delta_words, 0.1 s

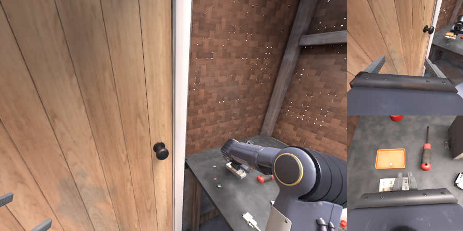R 372 527 528, 56 77 31, 48 0 -88, 15. L -316 298 173, 25 33 91, 93 20 -32, 110. Base. Camera 1379, 0 40 92, 100 0 0

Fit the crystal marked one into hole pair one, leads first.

R down 1 near 1 L right 0 B500500500
